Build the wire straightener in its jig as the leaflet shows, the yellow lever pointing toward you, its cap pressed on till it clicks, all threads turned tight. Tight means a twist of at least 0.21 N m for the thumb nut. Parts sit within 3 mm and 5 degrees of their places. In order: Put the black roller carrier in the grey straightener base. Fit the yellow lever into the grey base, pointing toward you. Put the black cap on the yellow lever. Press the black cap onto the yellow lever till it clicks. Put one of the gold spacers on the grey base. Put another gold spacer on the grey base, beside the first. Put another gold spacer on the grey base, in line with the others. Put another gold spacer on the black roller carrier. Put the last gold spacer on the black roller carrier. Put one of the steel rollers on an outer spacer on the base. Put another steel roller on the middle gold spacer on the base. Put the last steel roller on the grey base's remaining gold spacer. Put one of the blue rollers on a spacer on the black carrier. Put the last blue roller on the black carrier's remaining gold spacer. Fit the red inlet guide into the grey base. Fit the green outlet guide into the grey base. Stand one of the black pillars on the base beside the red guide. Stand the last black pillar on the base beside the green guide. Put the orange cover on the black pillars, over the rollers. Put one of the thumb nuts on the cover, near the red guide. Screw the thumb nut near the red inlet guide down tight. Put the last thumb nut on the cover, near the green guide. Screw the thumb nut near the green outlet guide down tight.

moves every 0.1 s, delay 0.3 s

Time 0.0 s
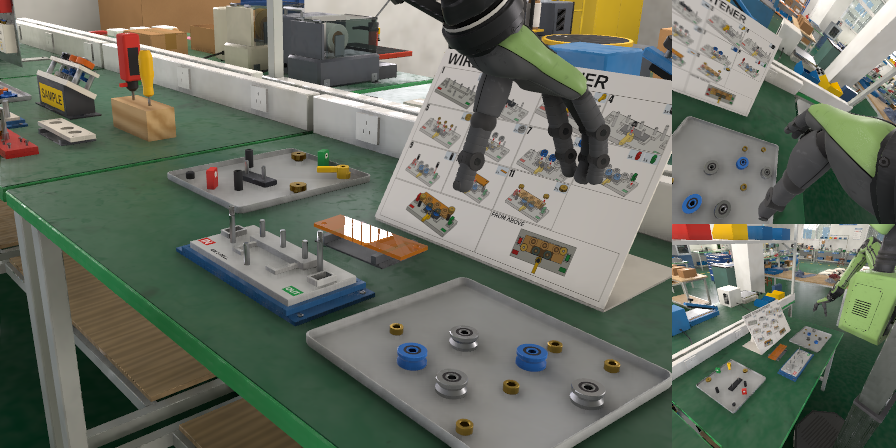C520 R542545412500600500594500534096t515488623i521606624m504606625r487607622e499433376

hold
Rm500498500
Ri498500500m500481499r500489501
Ri496500500m500456485r500458494
Ri495500500m502445462r502437467
Rm502460457r503450448
Ri498500500m502483470r502479458
Rr501497480
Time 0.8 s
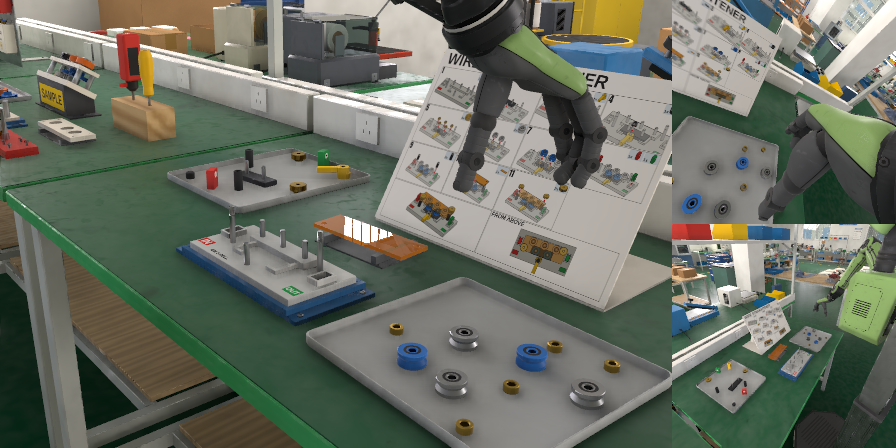C520 R542545412500600500594500534085t515488623i518605624m504571617r487576620e499433376

Rm500499494r500499493
Rt500501500i500499500m500500495r500500495
R500496500500498500500t500509501i500491501
R500490500501494500500t500514501i500488501
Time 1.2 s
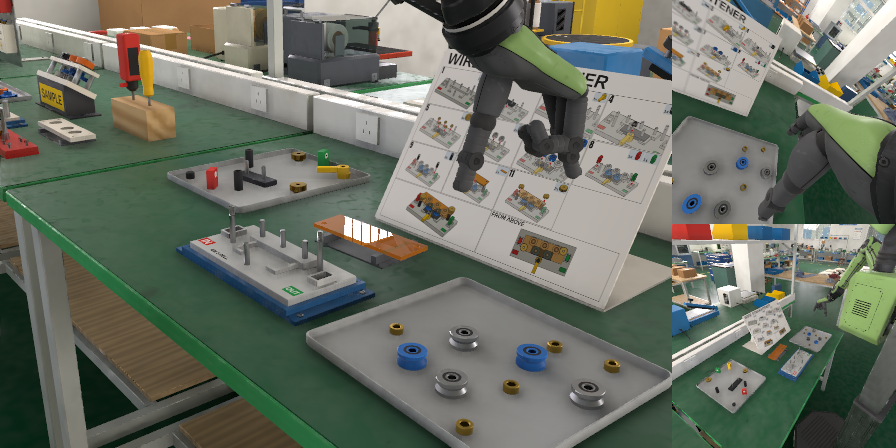C520 R542545412500600500594500534071t515488623i515605624m506543579r490540571e499433376

R504484495502490500500t500511501i500491501
R510481489503487499500t500515501i500485501m500500499r500500498
R517481484502485499500t500504500i500495500m501500500r500501500
R523481480500484499500t500513500i500487500m500500499r500500499
